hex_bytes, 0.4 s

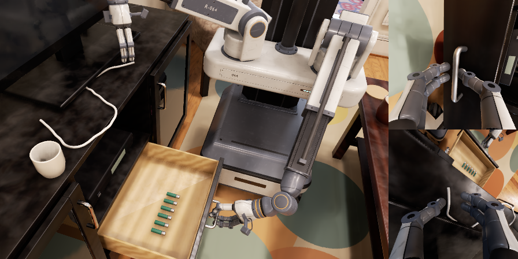R -180 495 809, 11 95 -29, 32 -31 -90, 28, tips 0 -23 146, 12 22 147, -12 22 147. L 130 922 503, -80 59 11, -57 -80 18, 12, tips 0 15 145, 12 -14 146, -12 -14 146. Camera 960, 4 71 71, 100 -6 0

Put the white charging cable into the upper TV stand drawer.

8027F281A800800800DA580083F7FC8007BB7FF8007BB7FF800801801800800800D308008107FD800800800800800800
